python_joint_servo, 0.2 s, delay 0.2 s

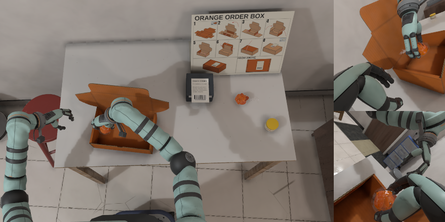R joints 68 14 -38 71 96 -91 -7, 529 76 123, 0 0 -100, 6 100 0, 41, tips 13 12 105, 17 66 105, 4 65 105. L joints 39 35 0 94 99 -105 21, 547 229 141, -10 -25 -96, -78 62 -8, 33, tips 13 -17 104, 18 -62 106, 4 -62 105. Torso joints 228. Base. Camera 150 -192 1326, 34 1 -94, -3 -100 -3
right.servo_j([1.192, 0.241, -0.668, 1.245, 1.683, -1.587, -0.122])
right.gripper.move(0.041)
right.move_thumb(0.013, 0.012, 0.105)
right.move_index(0.017, 0.066, 0.105)
right.move_middle(0.004, 0.065, 0.105)
left.servo_j([0.685, 0.614, 0.004, 1.632, 1.729, -1.829, 0.363])
left.gripper.move(0.033)
left.move_thumb(0.013, -0.017, 0.104)
left.move_index(0.018, -0.062, 0.106)
left.move_middle(0.004, -0.062, 0.105)
torso.move(0.228)
base.move(0.000, 0.000, 0.000)

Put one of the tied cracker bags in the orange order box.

right.servo_j([1.144, 0.217, -0.678, 1.202, 1.631, -1.530, -0.199])
right.gripper.move(0.039)
right.move_thumb(0.013, 0.013, 0.105)
right.move_index(0.017, 0.065, 0.105)
left.move_middle(0.004, -0.063, 0.106)
